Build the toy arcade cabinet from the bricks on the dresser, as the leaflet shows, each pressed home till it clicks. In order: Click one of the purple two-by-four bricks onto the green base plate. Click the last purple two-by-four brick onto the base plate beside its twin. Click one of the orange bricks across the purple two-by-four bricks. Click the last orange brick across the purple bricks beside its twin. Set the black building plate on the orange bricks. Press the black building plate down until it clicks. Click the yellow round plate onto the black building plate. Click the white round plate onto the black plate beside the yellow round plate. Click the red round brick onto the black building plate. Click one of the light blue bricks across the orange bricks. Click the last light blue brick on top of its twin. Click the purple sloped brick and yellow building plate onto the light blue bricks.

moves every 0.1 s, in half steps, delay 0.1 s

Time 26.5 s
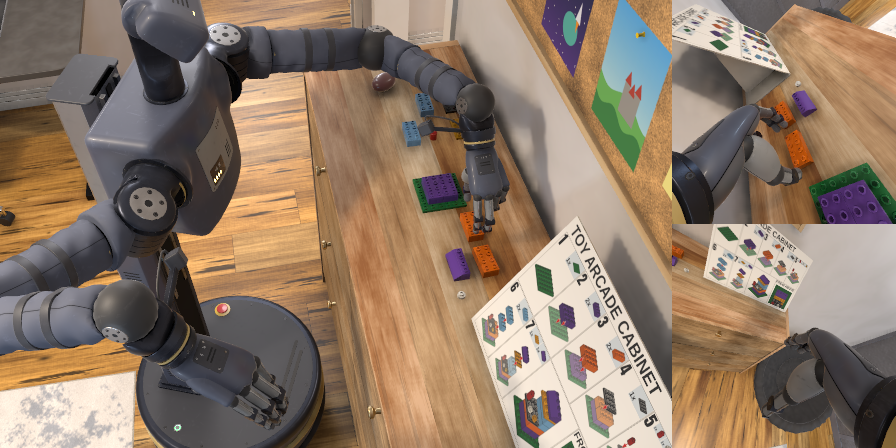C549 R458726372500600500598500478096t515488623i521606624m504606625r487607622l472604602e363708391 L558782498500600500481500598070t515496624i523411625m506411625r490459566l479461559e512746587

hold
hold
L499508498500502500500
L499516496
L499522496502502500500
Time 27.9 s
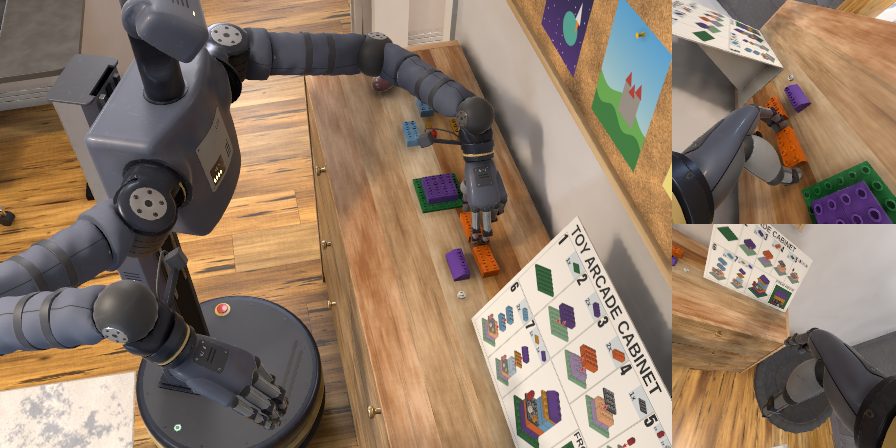C549 R458726372500600500598500478096t515488623i521606624m504606625r487607622l472604602e363708391 L558789497500600500483500599070t515496624i523411625m506411625r490460566l479461560e512749586

Lt500496500i500502500m500501500
Lt501491500i500504500m500504500r500500499l500499499
Lt501486499i500507500m500506499r500500497l500500497
Lt501482499i499510500m500509499
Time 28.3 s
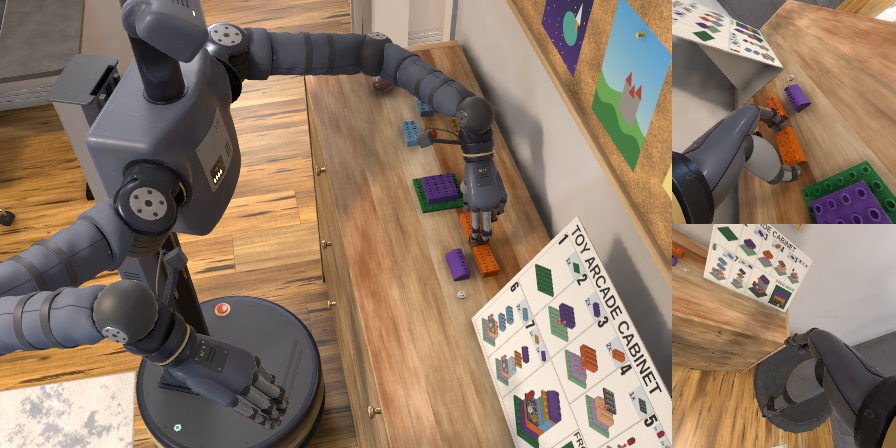C549 R458726372500600500598500478096t515488623i521606624m504606625r487607622l472604602e363708391 L558789497500600500483500599062t515491624i524414625m506414625r490460566l479461560e512749586

Lt501484499r500500497l501500497
L500492502t501482498i499511499m500509499r500500497
L500480502500498500500r500500497l501499498
L497466505500488500500r500500497l500500498e500478515
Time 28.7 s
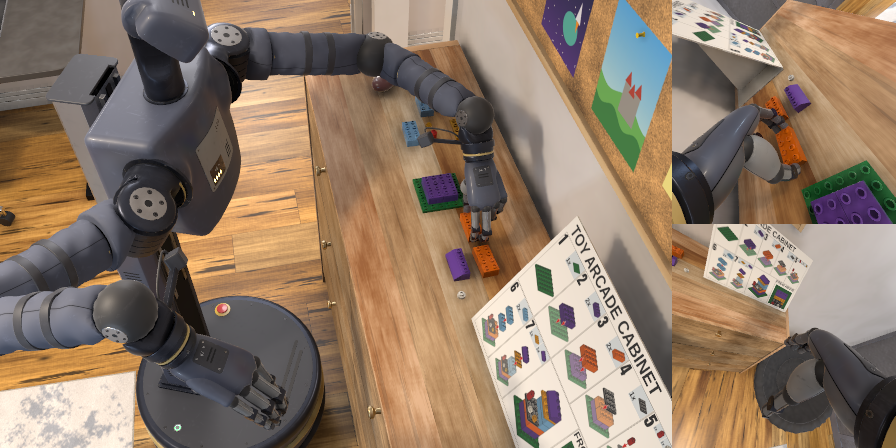C549 R458726372500600500598500478096t515488623i521606624m504606625r487607622l472604602e363708391 L558789498500600500483500599059t515489624i523416625m506416625r490460562l479461556e512749586

L491460512500472500500r500500497l500500498e496472532
L486462521500454500500
L480470528500440500500r500499498l500499498
L479476532500434500500
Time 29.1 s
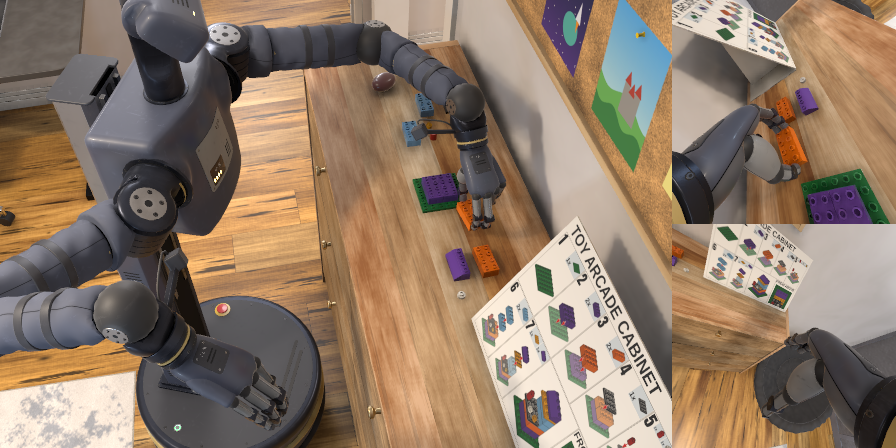C549 R458726372500600500598500478096t515488623i521606624m504606625r487607622l472604602e363708391 L557781500500600500464500593059t515490624i524416625m506416625r491460559l479461553e511744591

L479480532500432500500
L479484532500430500500r499499499l500499499
L479488532500430500500
L479492532500428502500
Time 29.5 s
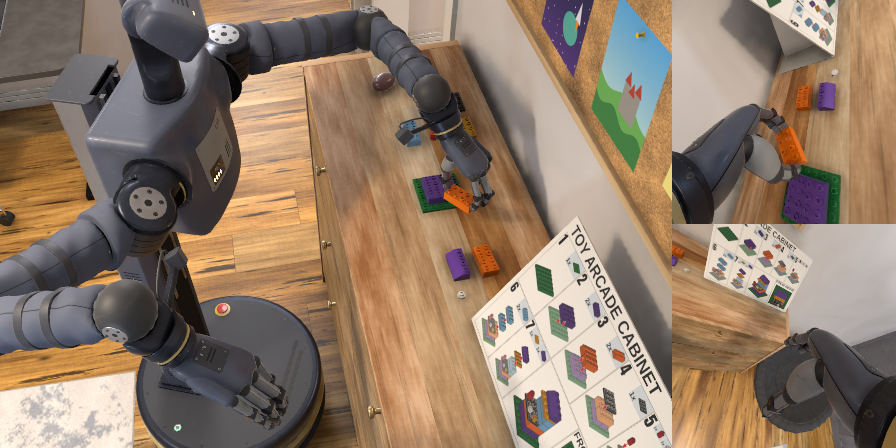C549 R458726372500600500598500478096t515488623i521606624m504606625r487607622l472604602e362708391 L552777507500600500424500565058t515490624i524416625m506416625r490459557l479459552e509741599

L479496532500428502500r500498499l500499499e504492491
L480500530502432500500e508490485
L480504528502438500500
L483508525501446502500
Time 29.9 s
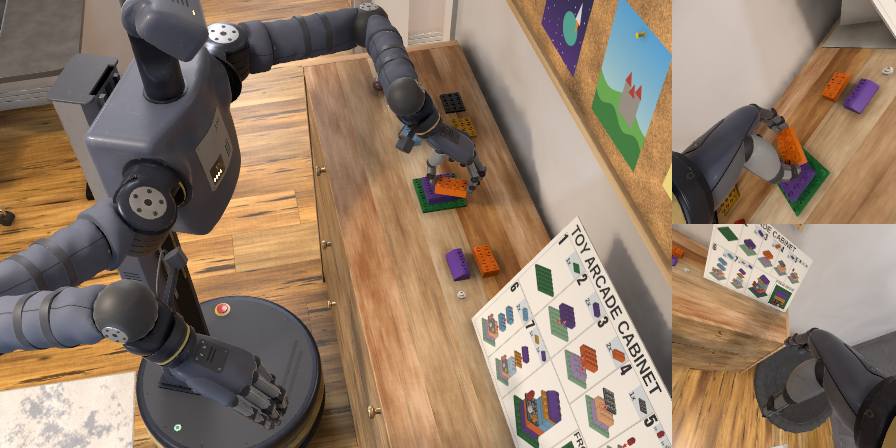C549 R458726372500600500598500478096t515488623i521606624m504606625r487607622l472604602e362708391 L548776514500600499402501519058t515490624i524416625m506416625r490457556l478458551e509739598

L487510519501458502500
L491512512502472500500
L494514507502484500500
L497512503501492502500
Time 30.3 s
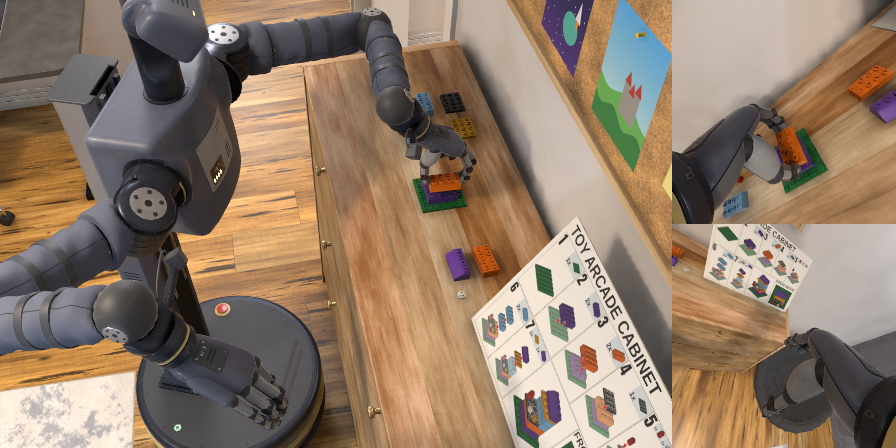C549 R458726372500600500598500478096t515488623i521606624m504606625r487607622l472604602e363708391 L545777518501600499401500487058t515490624i524416625m506416625r490457556l478458551e510741595

L500508502
L500506500
hold
hold
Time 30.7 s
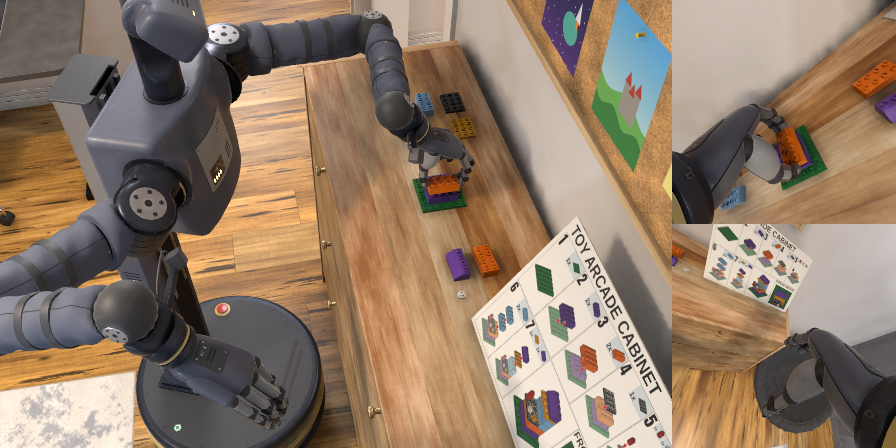C549 R458726372500600500598500478096t515488623i521606624m504606625r487607622l472604602e363708391 L545779519500600500401500484058t515490624i524416625m506416625r490457556l478458551e510742594

hold
L500502502t501471495i499515499m500514498r500500501l500501501
L499504504t503459489i499522497m500520495
L499504504498500500500t503458489
Lt504457488i498523496m499521495r500500499
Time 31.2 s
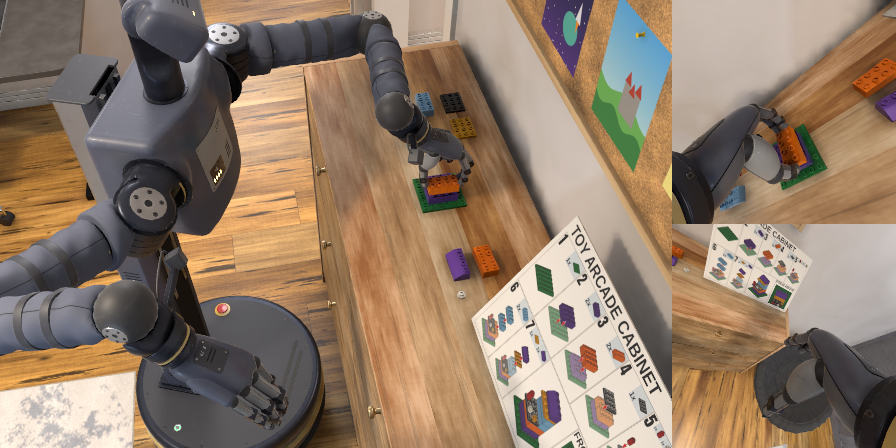C549 R458726372500600500598500478096t515488623i521606624m504606625r487607622l472604602e363708391 L545780519500600500401500484057t514489624i524417625m507416625r490457557l478459551e510742595

Ll501499500
hold
hold
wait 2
L500504500
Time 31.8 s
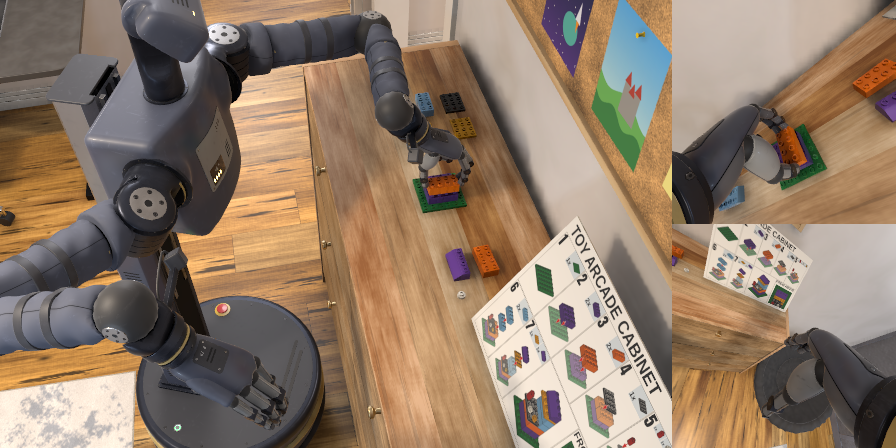C549 R458726372500600500598500478096t515488623i521606624m504606625r487607622l472604602e362708391 L545780519500600499401500484057t514489624i524417625m506416625r490457556l478458551e510742595

L500508500500498500500
L500508500
L500506502
L500506502
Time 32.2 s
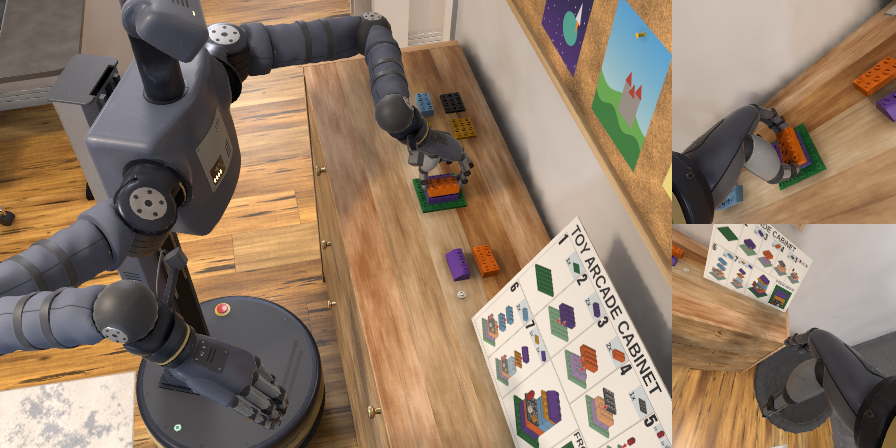C549 R458726372500600500598500478096t515488623i521606624m504606625r487607622l472604602e362708391 L545782519500600499401500483057t514489624i524417625m506416625r490457556l478458551e510743595

L500510500
L500518500
L500526500
L500530502
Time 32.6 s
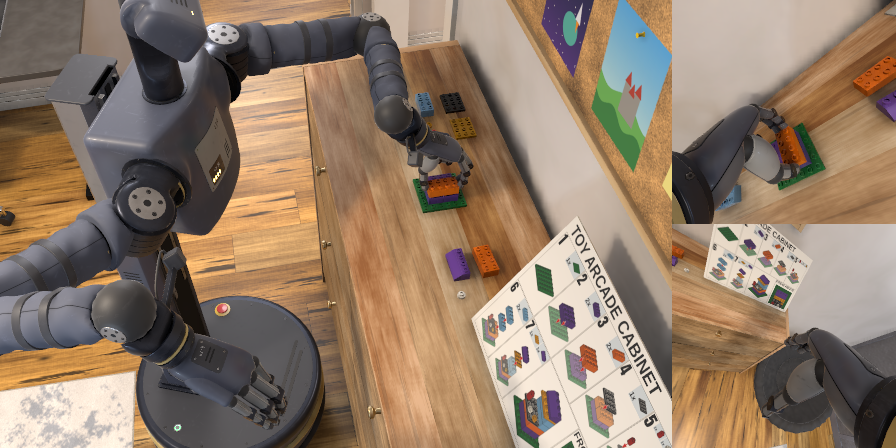C549 R457726372500600500598500478096t515488623i521606624m504606625r487607622l472604602e363708391 L545782519501600499401500483057t514489624i524417625m506416625r490457556l478458551e510743595

L500534502
L500532502
hold
hold
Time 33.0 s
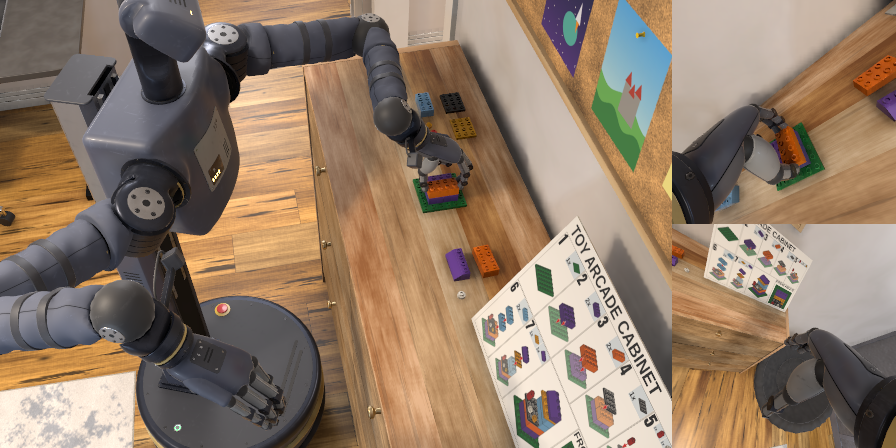C549 R457726372500600500598500478096t515488623i521606624m504606625r487607622l472604602e362708391 L545783519501600498402501483057t514489624i524417625m506416625r490457556l478458551e509744595

hold
L500516502t502477497i499511499m500511498e500498498
L498504501t500499500i500500501m500500501e502488500
L500502500t500502500i500499500m500499500e501492502
L500500500t500503500i500498500m500498500
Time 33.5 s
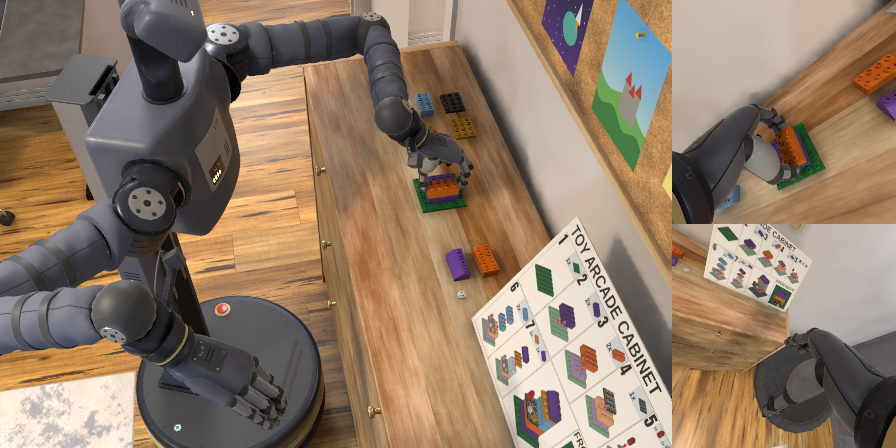C549 R458726372500600500598500478096t515488623i521606624m504606625r487607622l472604602e362708391 L545783519500600499401500483059t514490624i524416625m506415625r490457556l478458551e510743595

L498488500t500503500i500497500m500497500
L499472498500502500500t500509499i500493500m500492500r500501502l500501501
L505464487500514500500t501506500i500495500m500494500r500503503l500500503
L513462474500528500500t501502500i500499500m500499500r500502506l500501504
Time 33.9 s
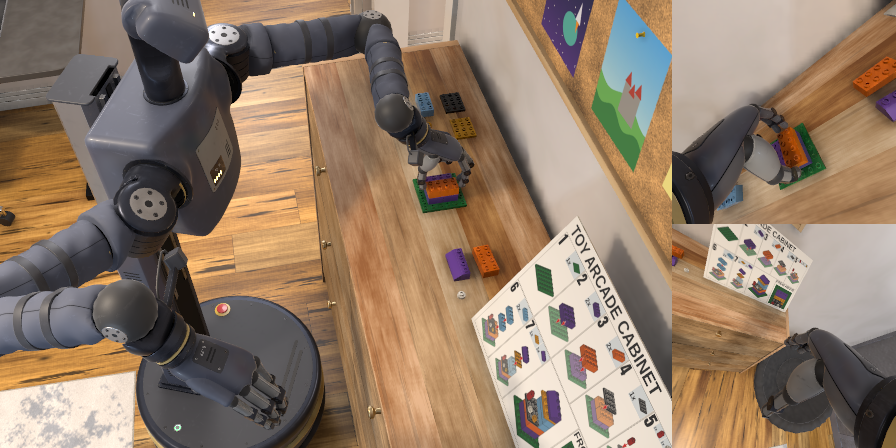C549 R458726372500600500598500478096t515488623i521606624m504606625r487607622l472604602e363708391 L545780519500600499401500483069t514495624i524411625m506411625r490457556l478458551e510741595

L517472457500542500500m500503500r500501504
L522480446500554500500t500498500r500500503l501503504
L524490440500560500500t500498500i500501500m500501500r500500502l501502503
L526494440498560500500r500500502l501501503
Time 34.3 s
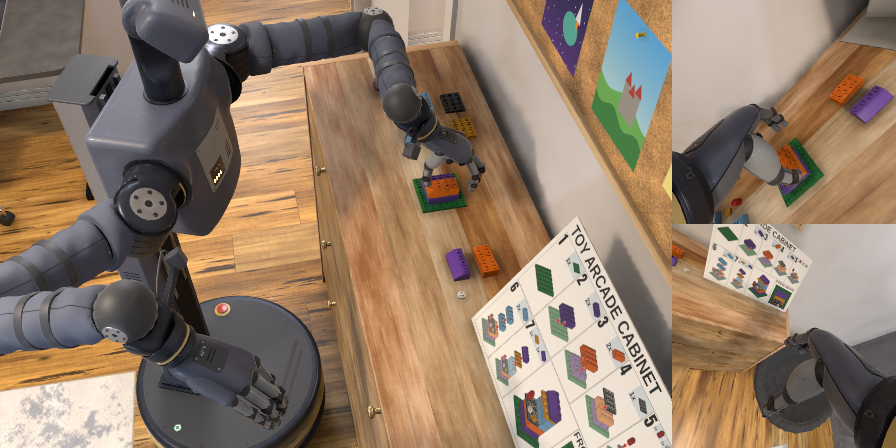C549 R458726372500600500598500478096t515488623i521606624m504606625r487607622l472604602e363708391 L548774511499600500401499512072t515497624i524410625m506410625r490460562l478460556e511739593

L524498440498560500500r500500502l500500502
L524500438498560500500r500500502e507500473
L526504439498560500500r500500502e508502467
L526508439499562498500e511502457
